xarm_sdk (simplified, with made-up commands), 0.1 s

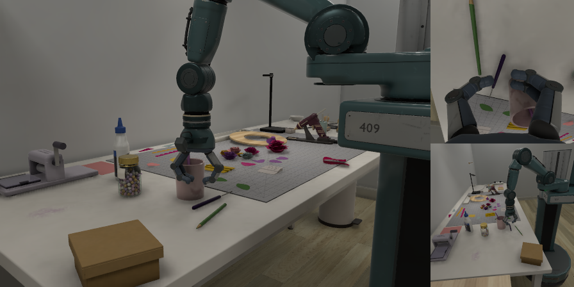R 235 -376 56, 0 0 -100, 48 -88 0, 23, tips 0 -19 108, 10 19 109, -10 18 109. Camera 714 191 289, -67 -72 -19, -73 69 0
arm.set_servo_cartesian([235.4, -375.8, 55.8, 179.9, -0.1, 28.5])
arm.set_gripper_position(188)
arm.move_thumb(0.0, -19.4, 108.2)
arm.move_index(9.7, 18.8, 108.7)
arm.move_middle(-9.7, 18.2, 109.0)

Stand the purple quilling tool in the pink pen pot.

arm.set_servo_cartesian([235.3, -375.6, 50.6, 179.9, -0.1, 28.0])
arm.set_gripper_position(190)
arm.move_thumb(0.0, -19.6, 108.3)
arm.move_index(9.7, 18.9, 108.6)
arm.move_middle(-9.7, 18.3, 108.9)
